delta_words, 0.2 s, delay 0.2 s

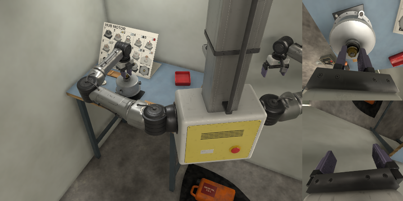R 622 900 1119, 0 100 0, -100 0 -8, 94. L -186 954 1221, 0 100 0, 78 0 63, 30. Base. Camera 1922, -3 69 72, 100 4 0

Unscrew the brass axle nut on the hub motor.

R right 0 L down 2 tipaway 0 close 30 B500500500
